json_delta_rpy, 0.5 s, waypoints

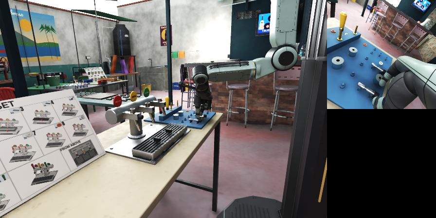R 396 -73 846, 9 -1 -100, -18 -98 0, 19, tips 20 30 148, 20 83 150, 8 53 89, -13 49 80. Base. Camera 261 948 1149, 31 -92 -25, -95 -31 -4

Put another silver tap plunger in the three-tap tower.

{"arm": {"position": {"x": -4.1, "y": 2.7, "z": -28.1}, "rotation": {"roll": 0.0, "pitch": -0.1, "yaw": 0.0}, "thumb": {"thumb_x": 0.3, "thumb_y": 0.8, "thumb_z": 0.0}, "index": {"index_x": 0.0, "index_y": -0.7, "index_z": 0.3}, "middle": {"middle_x": 0.0, "middle_y": -0.7, "middle_z": -0.3}, "ring": {"ring_x": 0.0, "ring_y": 0.0, "ring_z": 0.1}}}
